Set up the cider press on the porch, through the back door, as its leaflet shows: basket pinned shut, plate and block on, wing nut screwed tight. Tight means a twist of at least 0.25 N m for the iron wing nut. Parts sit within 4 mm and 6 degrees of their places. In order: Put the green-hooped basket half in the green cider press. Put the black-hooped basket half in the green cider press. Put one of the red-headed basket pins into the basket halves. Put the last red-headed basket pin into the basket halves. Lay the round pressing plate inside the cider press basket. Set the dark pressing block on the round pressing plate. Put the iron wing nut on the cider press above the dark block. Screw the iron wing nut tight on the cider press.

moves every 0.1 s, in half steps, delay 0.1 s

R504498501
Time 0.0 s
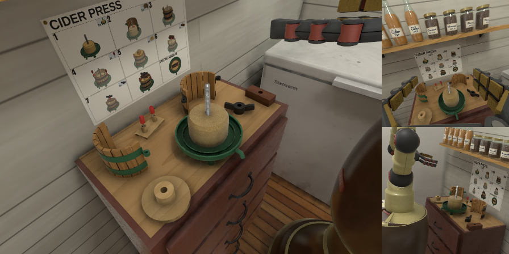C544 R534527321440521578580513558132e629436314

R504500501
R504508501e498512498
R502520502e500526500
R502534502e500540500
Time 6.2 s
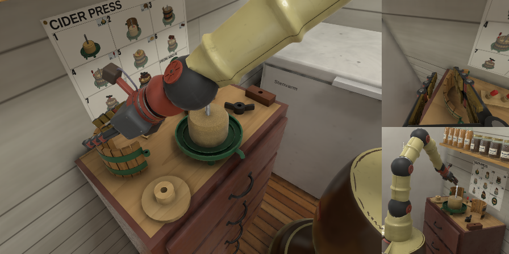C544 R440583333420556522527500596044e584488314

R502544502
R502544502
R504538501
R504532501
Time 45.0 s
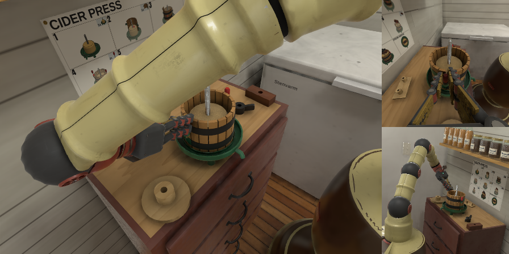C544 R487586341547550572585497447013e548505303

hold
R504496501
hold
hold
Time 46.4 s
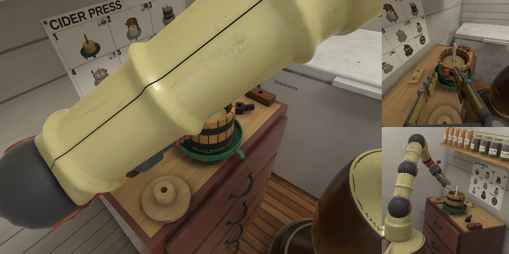C544 R483578329524552582596499472047e557498297

R492530433493446503500
R493532433493446503500
R495536434493446503500
R497538438492446500500
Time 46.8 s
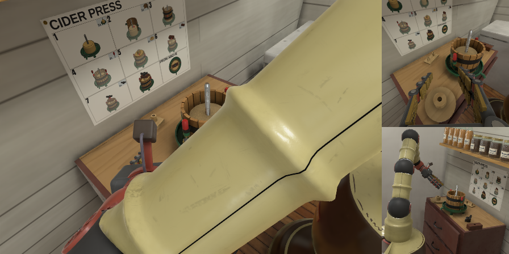C544 R480585315492555583600500510068e567492291

R496544448492448498500
R495548464492454498500
R495546485494470499500
R496536501496484499500
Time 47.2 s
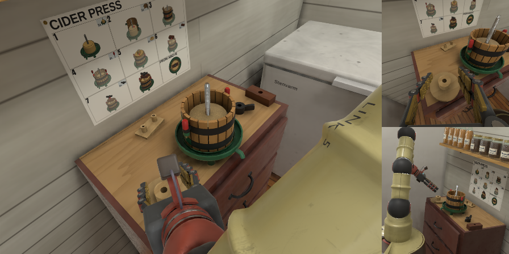C544 R479595306466558574591500542068e576488289

R496520507
hold
hold
hold
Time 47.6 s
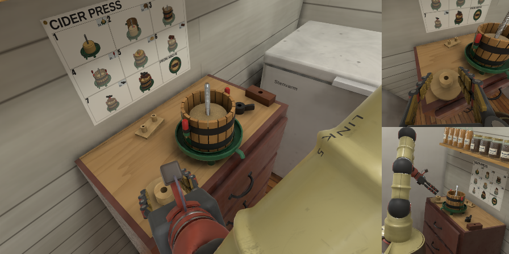C544 R478599306463559572589500546068e575489289

hold
R500512508
R497530516
R494544521
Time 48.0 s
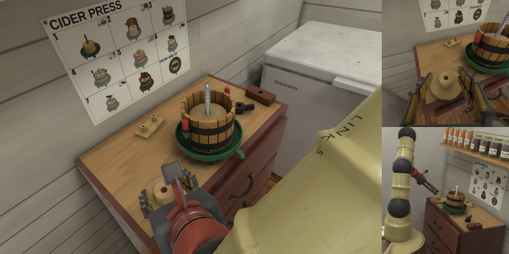C544 R478600307463559572589500546068e575489289

R492544521
R494540519
R497532514
R500518508
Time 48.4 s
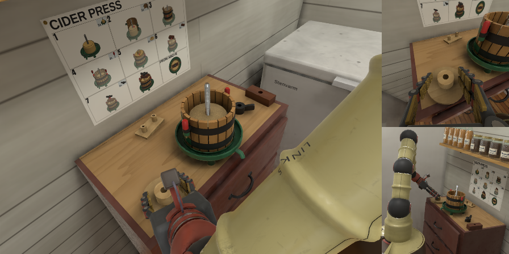C544 R476610311463559572589500546068e569493289

hold
hold
R504494501500498500464
R502496500
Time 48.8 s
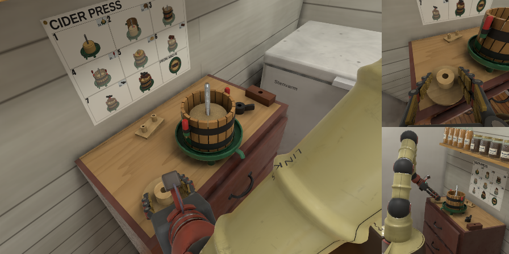C544 R476611311463559572589500546068e568494289

hold
hold
hold
hold
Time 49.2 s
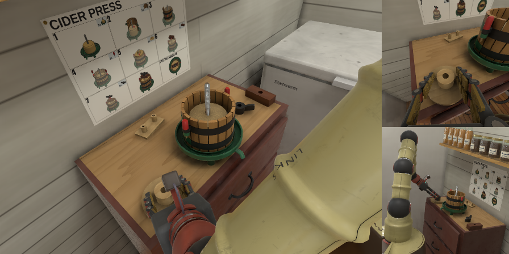C544 R476611311463559572589500546054e568494289

hold
hold
hold
hold
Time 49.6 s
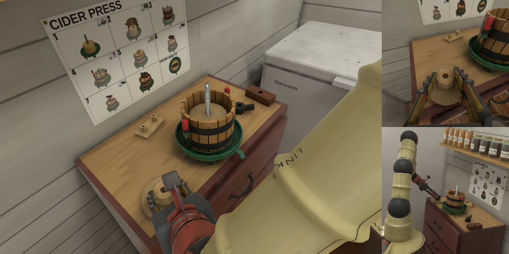C544 R476611311463559572589500547044e568494289

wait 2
R504478503
R504456503
R505430505500502502500
R511416508500504502500
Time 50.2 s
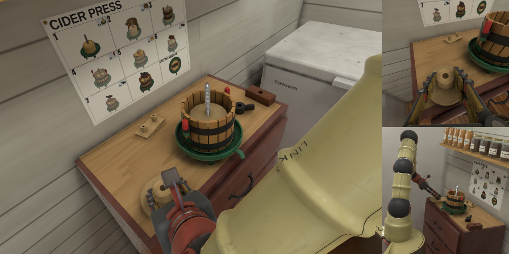C544 R476608312462559572588500547044e570492290

R515402515500506500500
R520392523500508500500
R524390532500508500500
R527390536502510500500
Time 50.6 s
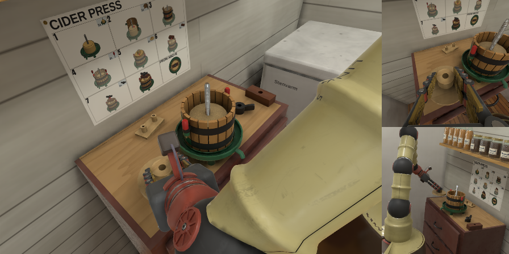C544 R478590314465559573590500544044e580485294

R533398548502510500500
R535404556502514500500
R541414570502516500500
R544420574502516500500
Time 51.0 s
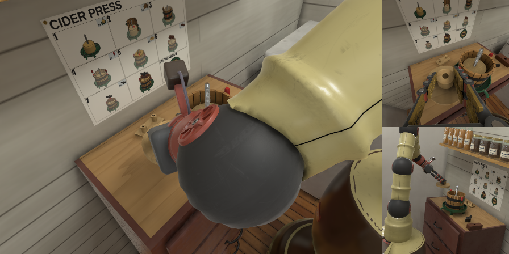C544 R484570323469559575593500538044e592478301

R546428581502518500500
R550434586504520501500
R551442588504520501500
R551452588502520500500
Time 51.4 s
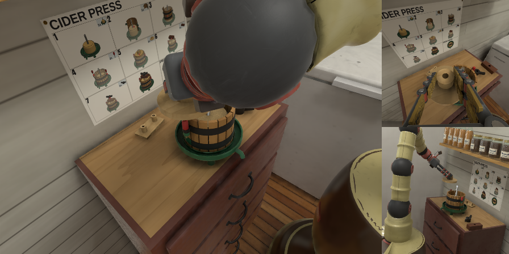C544 R493556339478558578596500526044e602475307

R548478582500518500500
R541506568498514498500
R524528540
R509534514500504498500
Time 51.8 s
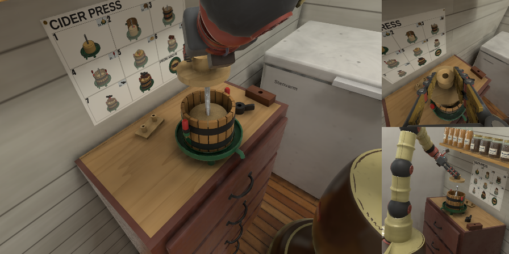C544 R502551355488559580599500515044e607473310

R504524501
R502508498500500500500
hold
hold
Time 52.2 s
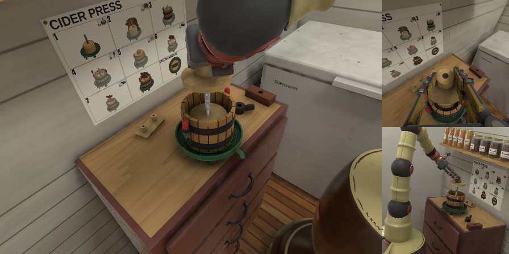C544 R503557357490558581599499513044e606474310

hold
R502504500
R504510501
R504516501
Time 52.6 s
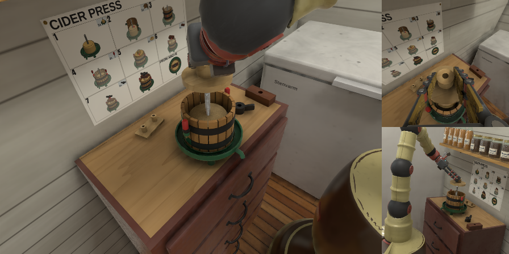C544 R503557357490559580599499513044e606474310

R504514501
R504516501
R504514501
R504516501
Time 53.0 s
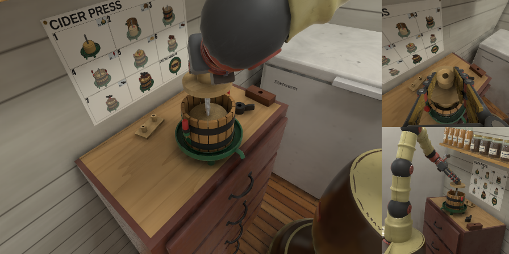C544 R503560357490559580599499513044e604474310

R502516500
R502524500
R504532501
R504540501
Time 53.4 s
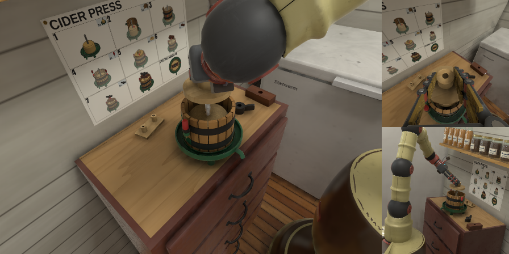C544 R503565357490559580599499513044e602475310

R504542501500500502500
R502542500
R504542501
R504542501
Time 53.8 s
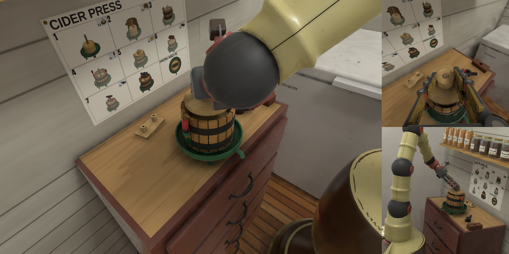C544 R503574357489559580599500513044e598476310

R504538503
R502530502
R502522500
R504510501
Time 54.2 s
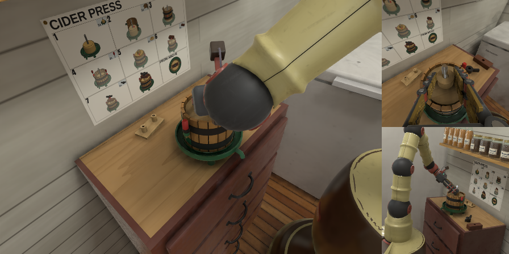C544 R503582357489559580599500513044e594478309

R504500501
hold
hold
R502498500500500500514
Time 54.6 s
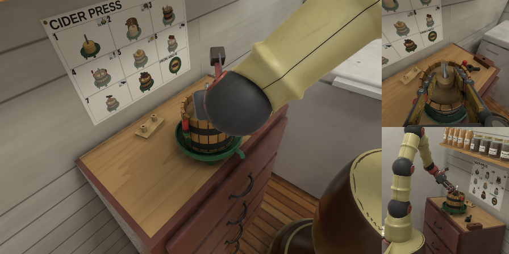C544 R503584357489559580599500513044e593479309

hold
hold
hold
hold
hold
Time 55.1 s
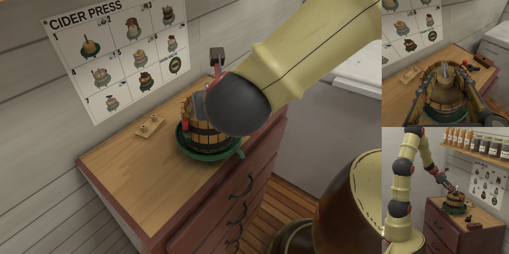C544 R503584357489559580599500513051e593479309

hold
hold
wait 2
R503478496
R504458491500500500540
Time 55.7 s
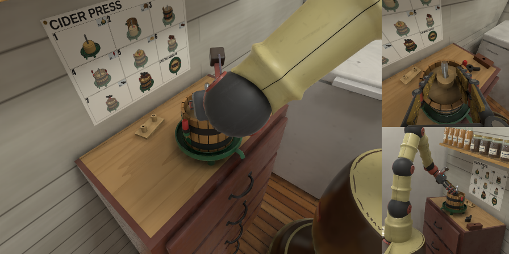C544 R503584357489559580599500513058e593479309

R504438489499502504540
R505436497499506506540
R508436528496516507540
R516448562494526509540
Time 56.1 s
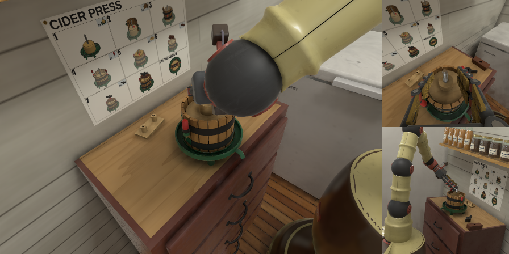C544 R504572355490559580599502511064e598477309

R537476587493534505540
R558508594494538501540
R573528589493542496537
R577536583493542496500
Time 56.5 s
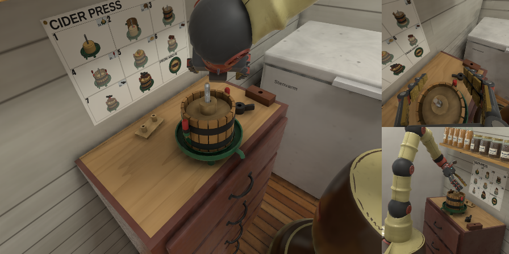C544 R512570372507563577599505487098e599476313

R579542580492542498500
R580548576494542499500
R581552574496542499500
R579556572496542499500
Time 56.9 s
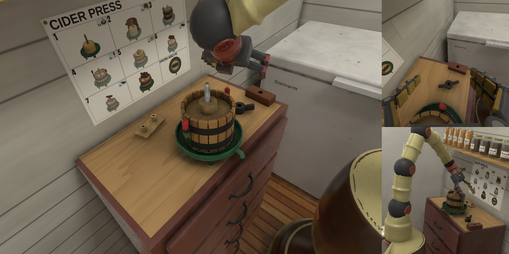C544 R527579388530567568591502459122e594478320

R578560567496540499500
R575564563496538501500
R567568553496534501500
R554568544495530503500
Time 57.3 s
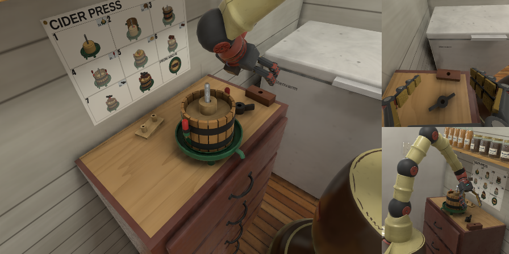C544 R542592401547569555576501435122e588482329

R537556528497518504500
R521540515498508502500
R511520504
R504504501500500500500
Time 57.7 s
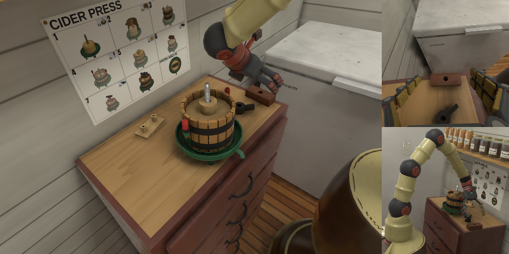C544 R548603407552571547568500426122e583486336

hold
hold
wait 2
R500498498
hold
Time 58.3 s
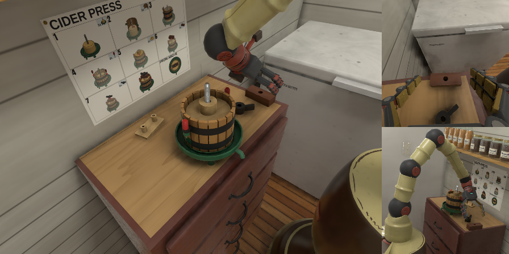C544 R548603407552571548568500427122e583486337

hold
hold
R507514504
R511532508
R514546511
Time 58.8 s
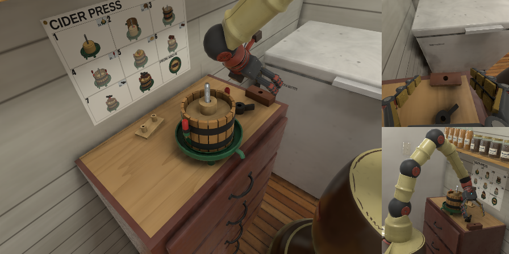C544 R548604407552571548568500427122e582486337

R514546511
R514542509
R512532509
R507516506
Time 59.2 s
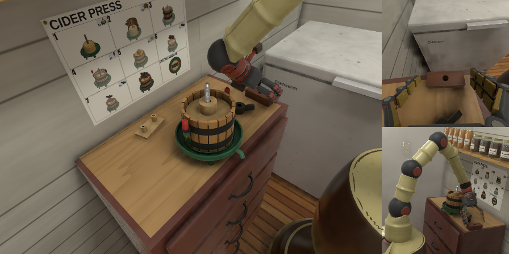C544 R551614409552571548568500426122e579490341

R504504501
hold
R502496498502500502464
hold
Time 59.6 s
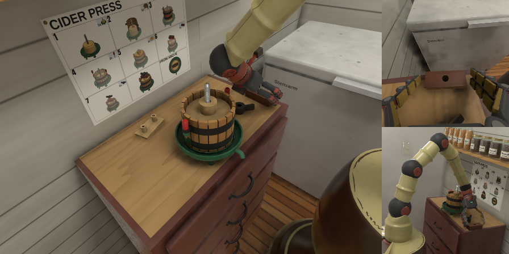C544 R551616410552571548568500427122e578491342

hold
hold
hold
hold
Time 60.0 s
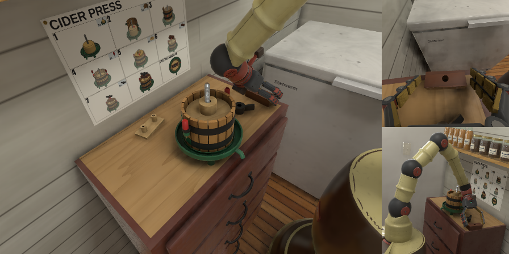C544 R551616410551571548568501427119e578491341

hold
hold
hold
hold
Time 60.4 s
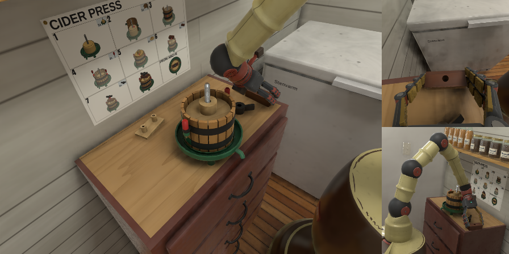C544 R551616410551571548568501427099e578491341

hold
hold
R502480500
R500460498500498500500
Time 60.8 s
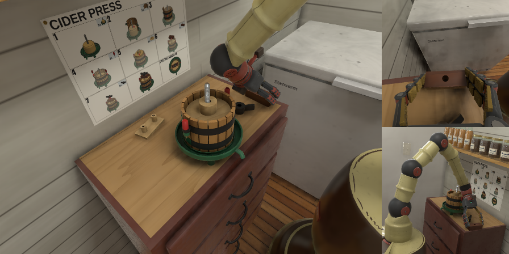C544 R551616410551571548568501427099e578491341

R493436494500490500500
R486426489498480498500
R472412480498468498500
R457408471498460500500
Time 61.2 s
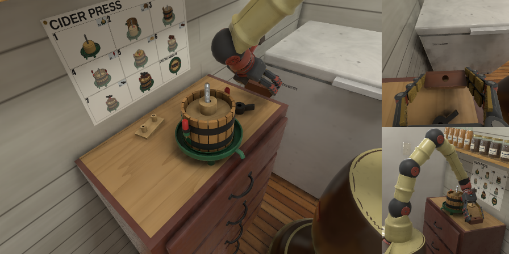C544 R549604409547571552575500434099e584486337

R447408460498454502500
R442412455496452501500
R441418451496450501500
R439424450495448503500
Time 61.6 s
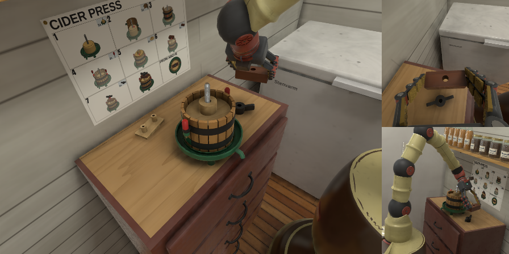C544 R538586400528572563592499461099e597478325

R441428449497448504500
R442430447498448502500
R444432445498448502500
R444436443498448502500
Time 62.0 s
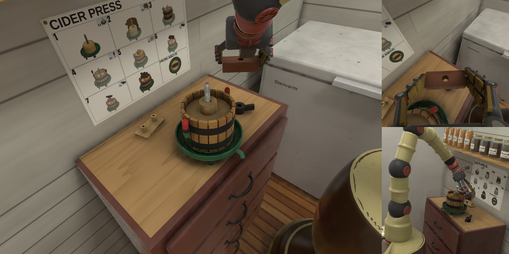C544 R526572389503573568600499496099e611474317

R447436442499448504500
R448438438501448504500
R450442434501448504500
R450446434501448506500
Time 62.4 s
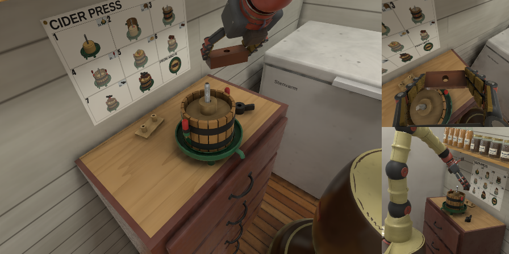C544 R515560377478572565595500532099e624472313

R453454433501446506500
R457468434503448505500
R467500442502454502500
R476528456500462498500
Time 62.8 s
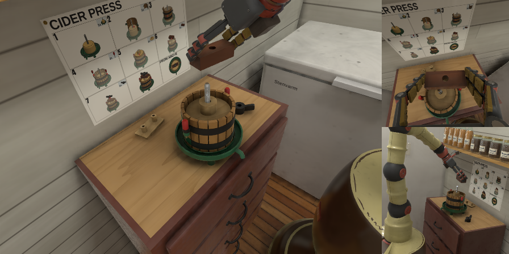C544 R505552363454570555577501563099e635472311

R488546477498476498500
R497540493
R504524501
hold
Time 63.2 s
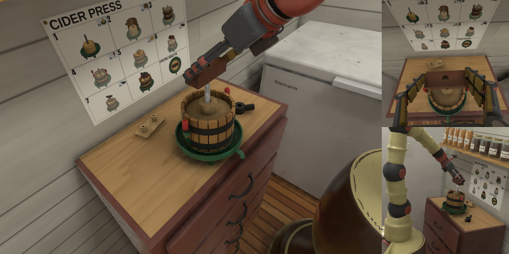C544 R503560359448571547568501574099e635472311

R504496501
hold
hold
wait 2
R504498503
